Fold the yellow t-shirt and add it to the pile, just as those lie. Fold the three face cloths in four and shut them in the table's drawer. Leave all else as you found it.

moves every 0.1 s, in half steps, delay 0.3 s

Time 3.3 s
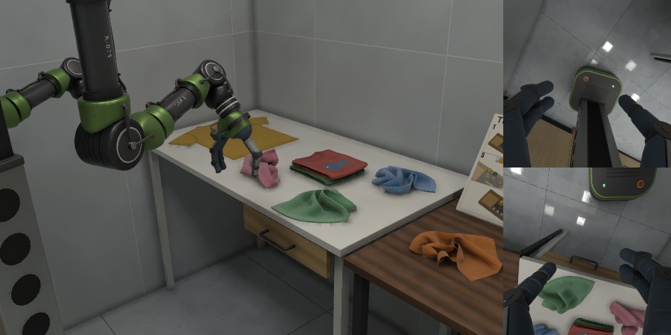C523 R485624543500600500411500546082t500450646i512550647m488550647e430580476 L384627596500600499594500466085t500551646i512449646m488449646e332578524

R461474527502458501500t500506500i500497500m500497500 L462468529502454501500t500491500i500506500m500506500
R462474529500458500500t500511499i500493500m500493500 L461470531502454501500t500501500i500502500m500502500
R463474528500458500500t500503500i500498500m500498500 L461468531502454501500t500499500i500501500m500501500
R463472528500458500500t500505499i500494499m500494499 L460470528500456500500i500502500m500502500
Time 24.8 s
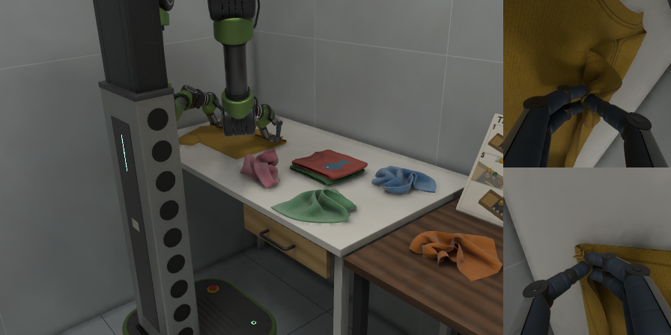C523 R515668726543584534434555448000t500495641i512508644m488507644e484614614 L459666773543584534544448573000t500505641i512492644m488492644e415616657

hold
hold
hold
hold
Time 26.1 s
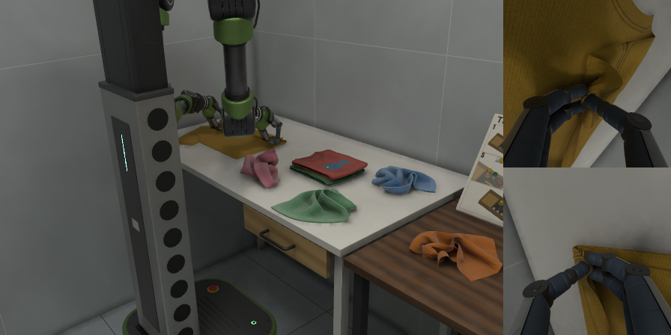C523 R515669726544583535435556449000t500495641i512508644m488507644e484614613 L459669773544583535540447575000t500505641i512492644m488492644e415616656

R496496495t500491502i500507501m500507501 L496498495t500508502i500493501m500493501
R492496493t500492501i500507501m500507501 L493498490t500507500i500493500m500493500
R490498490 L489498489t500503500m500496500
R485498487 L485498487
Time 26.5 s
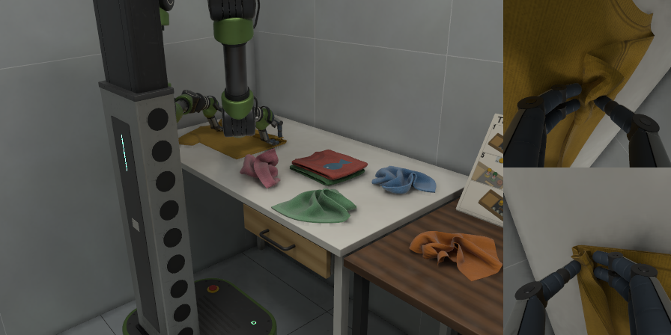C523 R515669726544583535435556449020t500481645i512518646m488518646e484614613 L459669773544583535540447575021t500520646i512482647m488482646e415616656

R481498482t500499500i500502500 L481496485
R476498478 L476496478i500498500
R473496475 L472494476
R470488475 L470488475
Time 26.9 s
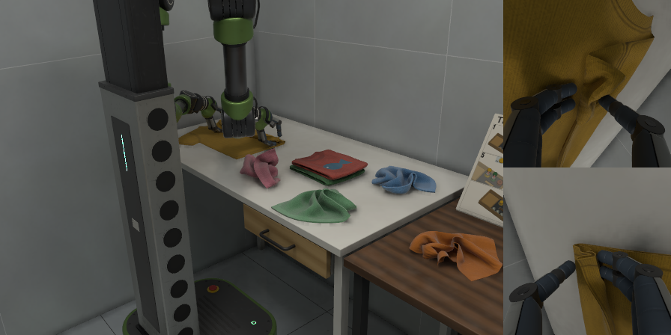C523 R513669724544583535435556449029t500476646i512522647m488522647e484614612 L457669771544583535540447575029t500524646i512478646m488477646e415615655

R470480475 L470480475
R472470476 L472468476
R475460481 L474458480
R481452485 L482452483
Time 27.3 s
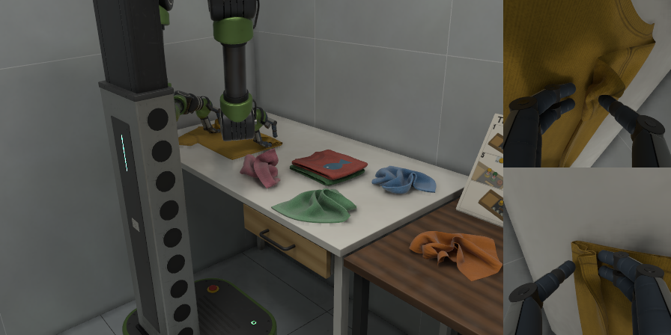C523 R508668720544583535435557449030t500476646i512523647m488522647e483615608 L452667767544583535540447575030t500524646i512477646m488477646e416615651

R487454487 L489454489
R494468492 L494468492
hold
hold
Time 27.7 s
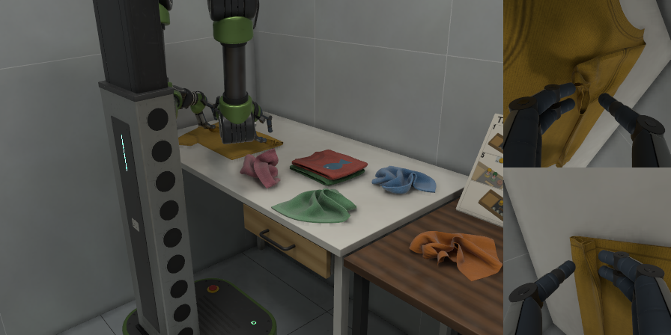C523 R504661717544582535435557449030t500476646i512523647m488522647e483616604 L448660764544583535540447575030t500524646i512477646m488477646e418613646

hold
R503498500496502505500t500499500i500501500m500501500 L500498500500502500500
R507498502493502510500t500498500i500503500m500503500 L500498497
R511498504486500518500 L500496497498502504500
R514500505483500523500t500497500i500503500m500504500 L499496496496502505500
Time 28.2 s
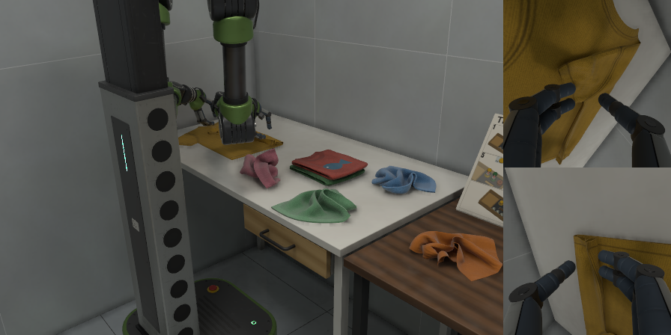C523 R503658716544583535435556449030t500476646i512523647m488522647e483616603 L448657764544583535540447575030t500524646i512477646m488477646e419613645

R516504505478500527500t500497500 L500494497498502507500
R516506505476500531500t500496500i500503500m500503500 L499494496496502505500
R516508505473500534500i500503500m500503500 L501494494496504508500
R514510505474500535500t500497500i500504500m500503500 L501494494495504509500
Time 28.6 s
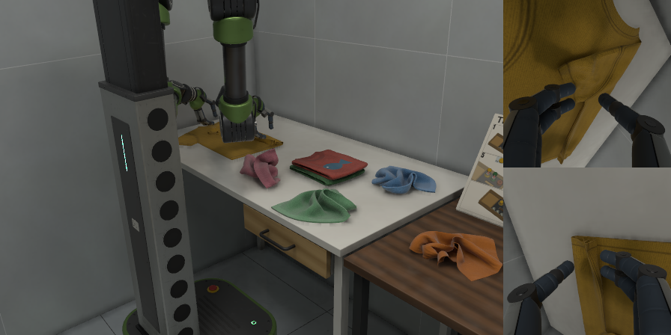C523 R505658717538588530431548446034t500474646i512525647m488525647e483615606 L448657764543584533542448575030t500524646i512477646m488477646e419613646

R512512503474500535500t500497500m500503500 L501494494495506509500
R511514501476500534500t500497500i500503500m500503500 L501492494495506509500
R510516500476498531500t500497500i500503500m500503500 L501492494493506510500
R507518500480498526500 L501492494494506512500
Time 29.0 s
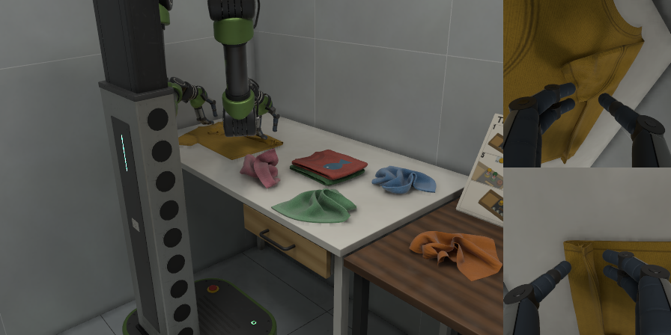C523 R507660718517598513423521440042t500470646i512529647m488529647e486613614 L448656763540587530546453575030t500524646i512477646m488477646e418613647

R505522496486500518500 L500492493494504512500
R504526495 L500492493494504512500
R501524494 L500492493493504510500
R499520496 L501492492493506510500
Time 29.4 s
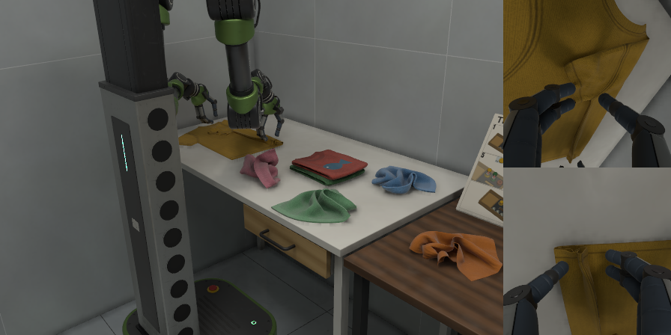C523 R509663718497600498421497438048t500467646i512532647m488532647e489610623 L448655762535590525552459575030t500524646i512477646m488477646e417614649

R495512494 L502492493493506510500
R490506490 L501492494493506510500
R485502487 L501492494494506512500
R480500480 L500492493494506512500
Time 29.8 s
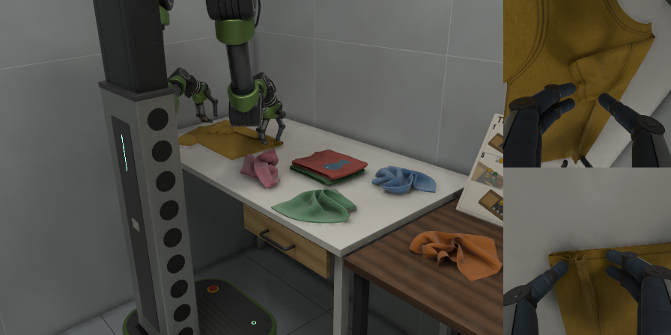C523 R509668718493600495421492439049t500466646i512533647m488532647e490610624 L448655761529594520556466575030t500524646i512477646m488477646e416614650

R473500475 L502492493494506512500
R468500472 L501492494493504510500
R465500471 L502494493493504510500
R464500470 L500494493493504510500
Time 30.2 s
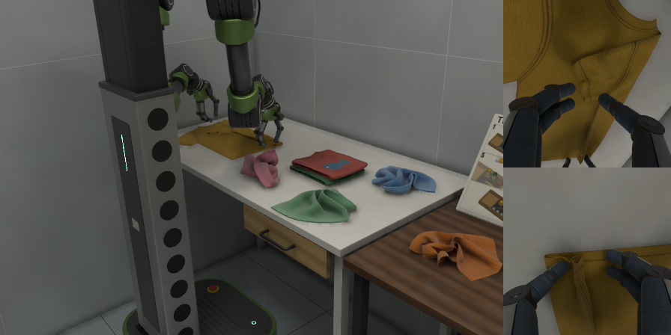C523 R507669716494600495421492439049t500466646i512533647m488532647e489611622 L448653760522596515561474574030t500524646i512477646m488477646e416615653

R464500472 L501492494494506512500
R465498471t500501500m500499500 L501492494494506512500
R466490473503500498500t500505499i500496499m500496499 L502492493493506510500
R470482475504500495500t500504500i500496500m500496500 L500494493493506510500
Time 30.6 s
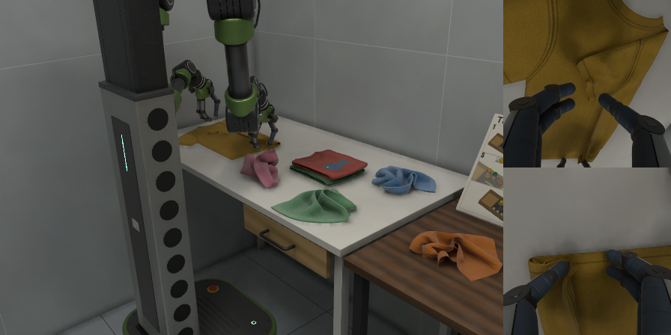C523 R501669711494600495421492439049t500466646i512533647m488532647e487613617 L448653759516598511565481574030t500524646i512477646m488477646e415616656

R471472479507500492500t500504500i500495500m500496500 L501492494493506510500
R475462481507500492500t500506498i500496499m500495499 L501494494495504509500
R478458484505500494500t500503500i500497500m500497500 L502494493495504509500
R480458487t500504499i500497499m500497499 L501494494496504508500
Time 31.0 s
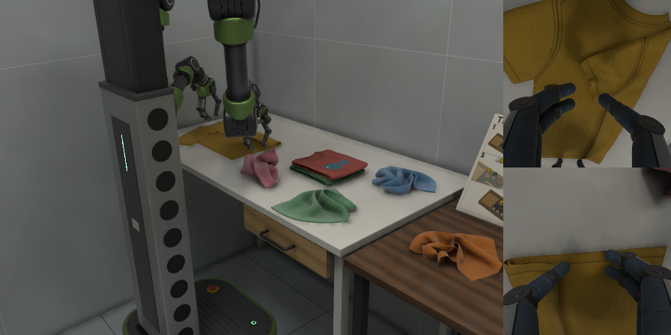C523 R495668707495600497421494439043t500469645i512530646m488530646e485614611 L448652759510599506569489572030t500524646i512477646m488477646e415616660

R484464489500500497500t500510497i500492498m500492498 L501494494496504508500
R488468491t500501500i500500501m500499500 L499496496496502505500
R491474495t500505500i500496500m500496500 L499498496498502504500
R494480495t500497502i500500501m500501501 L500498497
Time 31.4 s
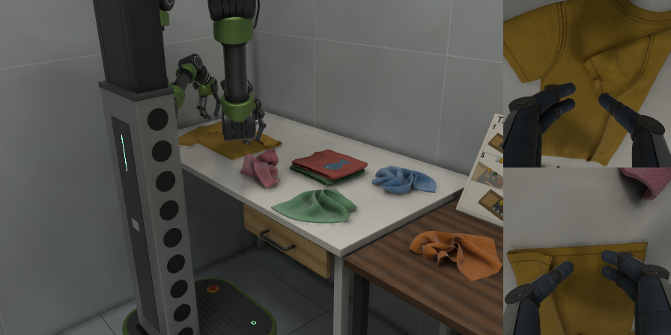C523 R491662704499600500421499439036t500473645i512527646m488526646e484615608 L448651758504600503571495570030t500524646i512477646m488477646e415617662

R496488495t500503500i500496500m500497500 L500498497498500501500
Rt500497501i500500501m500501501 L500498497498500501500
hold
hold
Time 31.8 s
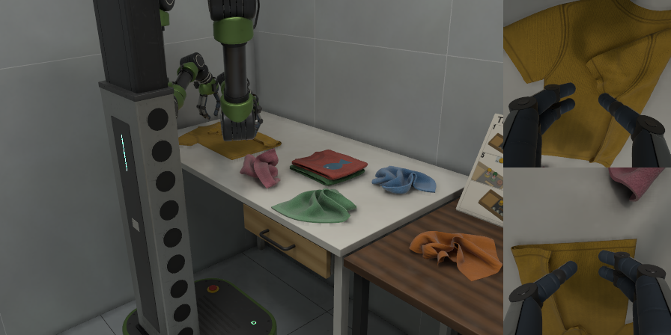C523 R489656703500600500421500439026t500479644i512523646m488522646e484615608 L448651758501600501572499569030t500524646i512477646m488477646e415617664

Ri500501500 L500498497
R500498497 L502498496 B500500501
R502498496 L505498496500502500500 B500500502
R504498495500502500500 L508498497 B500500504
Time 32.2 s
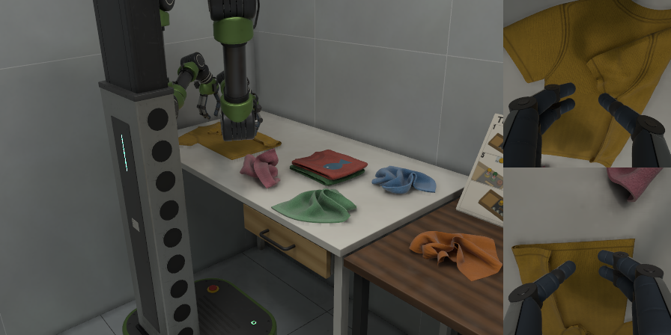C523 R489656703500600500421500439029t500476645i512522647m488522647e484615608 L448651758500600500572500569030t500524646i512477646m488477646e415617664

R505500494 L509498496500502500500 B501500505
R507498492500504500500 L512498496500502500500 B501499507
R510498490 L516498495500504500500 B501499508
R510498487500504500500 L519496496502506499500 B501499509
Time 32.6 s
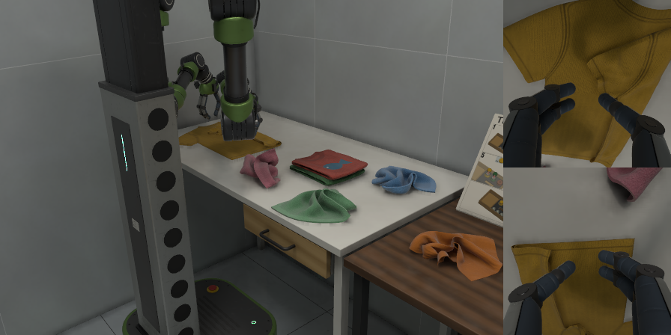C523 R488655703500600500421500438030t500476645i512523647m488523647e484615608 L448651757500600500572500569030t500524646i512477646m488477646e415617664

R511498485502506499500 L522496493502506499500 B502500511
R512498486502506499500 L523498494500506500500 B502500513
R514500485500506500500 L527500493500506500500 B502500514
R516500484500508500500 L529500492500508500500 B502499514
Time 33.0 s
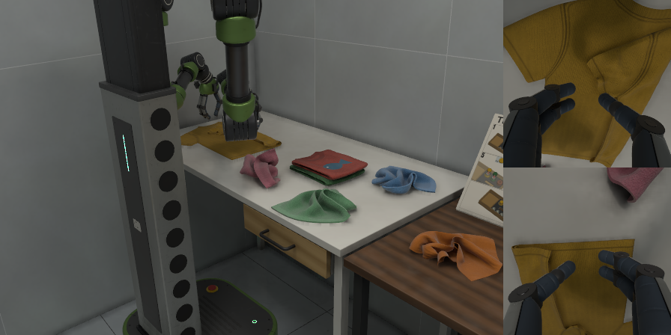C523 R489655703500600500421500438030t500476645i512523647m488523647e485615608 L448650757500600500572500569030t500524646i512477646m488477646e414617664

R518500480500508500500 L532498490500508500500 B502499516
R519498478500508500500 L535498491500508500500 B502499517
R519498478500508500500 L537498491500508500500 B502499518
R520498478500510500500 L539498490500510500500 B503499519
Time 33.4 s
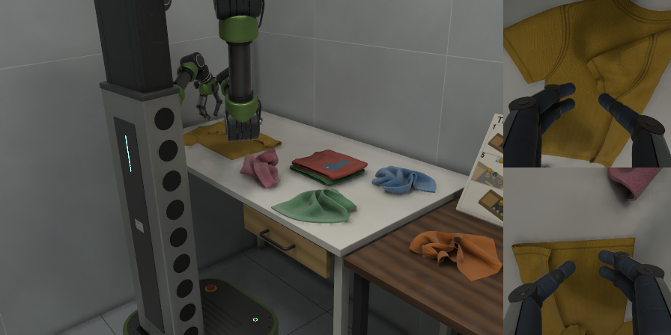C523 R488655703500600500421500438030t500476645i512523647m488523647e487616609 L448651758500600500572500569030t500524646i512477646m488477646e413617665

R522500478500510500500 L540498490500510500500 B503499520
R524500477500510500500 L543498491500510500500 B503499521
R525500475500510500500 L543498492502510499500 B503499522
R524498473500512500500 L544498490502512499500 B503499522
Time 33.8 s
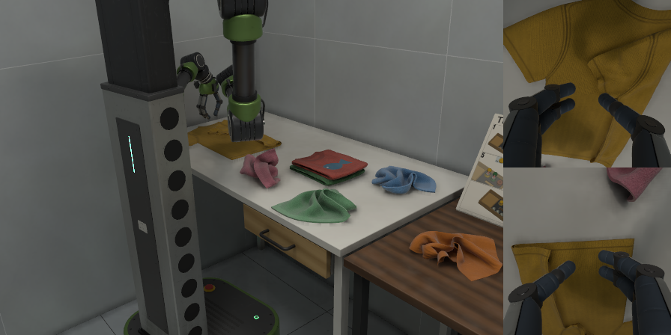C523 R488655703500600500421500438030t500476645i512523647m488523647e489616609 L448650757500600500572500569030t500524646i512477646m488477646e411617665

R525498474500512500500 L546498489499512498500 B503499523
R525498474500512500500 L548498489499512498500 B503499523
R526500475500512500500 L548498490500512500500 B503499524
R527500472500512500500 L550498488500512500500 B504499524
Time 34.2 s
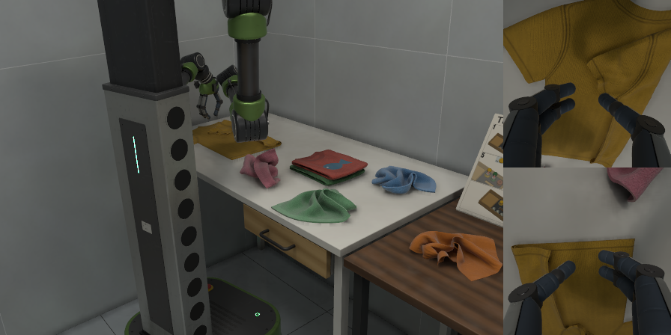C523 R489655703500600500421500438030t500476645i512523647m488523647e492617609 L448650757500600500572500569030t500524646i512477646m488477646e409617666

R528500473500512500500 L550498489500512500500 B504499524
R527498472500512500500 L549498488500512500500 B503499524
R526498473500512500500 L550498489502512499500 B503499524
R524498472500512500500 L548498487501512497500 B503499524
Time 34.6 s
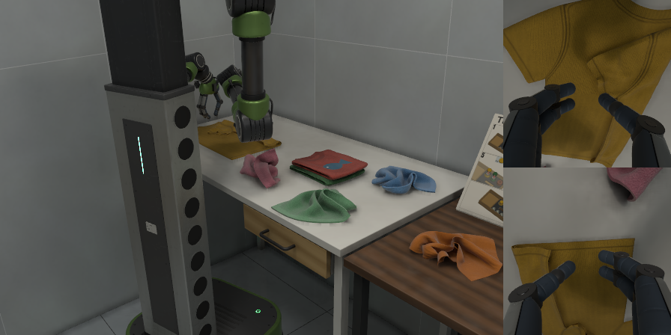C523 R489655703500600500421500439030t500476645i512523647m488523647e496617610 L448650757500600500573500569030t500524646i512477646m488477646e408617667

R526500472499512498500 L549498487499512498500 B503499524
R527500472499512498500 L549500488500512500500 B503499524
R525500473500512500500 L547498490500510500500 B504499523
R524500474500510500500 L547500491500510500500 B504499523
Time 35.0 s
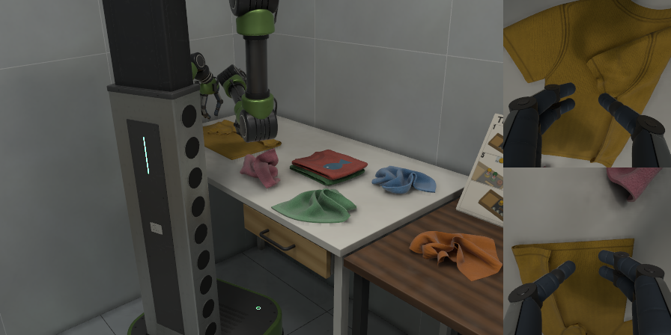C523 R489655703499600500421500439030t500476645i512523647m488523647e499617611 L448650757500600500573500569030t500524646i512477646m488477646e406617667

R525500477500510500500 L547498490499510498500 B503499522
R525498475500510500500 L545498491500512498500 B503499522
R523498474500512500500 L543498490500512500500 B503499521
R522498477500510500500 L541498489500510500500 B503499520
